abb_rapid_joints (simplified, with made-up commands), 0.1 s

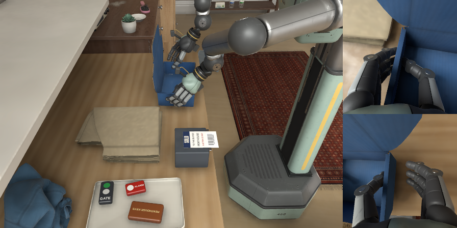R joints 93 29 -112 111 -61 -39 -105, 592 -91 78, 56 2 -83, 5 -100 0, 41, tips 0 -37 146, 23 22 146, 0 22 147, -23 22 147. L joints 89 30 -120 111 -54 -56 -103, 601 156 36, 69 6 -72, 6 -100 -2, 3, tips 0 10 143, 23 -11 146, 0 -11 146, -23 -11 146. Torso joints 728. Base. Camera 601 1086 721, 0 -77 -64, -100 1 -1
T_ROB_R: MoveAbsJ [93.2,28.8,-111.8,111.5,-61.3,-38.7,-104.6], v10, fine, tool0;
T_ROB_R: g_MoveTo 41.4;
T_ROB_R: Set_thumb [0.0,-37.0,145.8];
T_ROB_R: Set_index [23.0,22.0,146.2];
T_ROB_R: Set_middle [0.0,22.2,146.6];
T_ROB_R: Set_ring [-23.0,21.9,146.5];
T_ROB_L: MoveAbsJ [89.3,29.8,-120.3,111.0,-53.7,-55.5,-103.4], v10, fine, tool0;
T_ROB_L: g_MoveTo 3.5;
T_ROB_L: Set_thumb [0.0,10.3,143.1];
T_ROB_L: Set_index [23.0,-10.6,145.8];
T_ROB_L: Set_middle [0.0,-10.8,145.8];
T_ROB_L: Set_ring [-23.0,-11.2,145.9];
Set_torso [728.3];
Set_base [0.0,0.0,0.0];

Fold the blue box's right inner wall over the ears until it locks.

T_ROB_R: MoveAbsJ [92.3,29.1,-112.5,111.0,-59.7,-39.4,-106.1], v80, fine, tool0;
T_ROB_R: g_MoveTo 24.5;
T_ROB_R: Set_thumb [0.0,-21.0,143.3];
T_ROB_R: Set_index [23.0,22.2,145.9];
T_ROB_R: Set_middle [0.0,22.4,146.6];
T_ROB_R: Set_ring [-23.0,21.9,146.4];
T_ROB_L: MoveAbsJ [89.2,29.9,-120.5,110.7,-53.8,-55.6,-103.3], v40, fine, tool0;
T_ROB_L: g_MoveTo 0.1;
T_ROB_L: Set_thumb [0.0,-9.0,133.5];
T_ROB_L: Set_index [23.0,-0.6,141.3];
T_ROB_L: Set_middle [0.0,2.7,139.8];
T_ROB_L: Set_ring [-23.0,1.3,139.8];
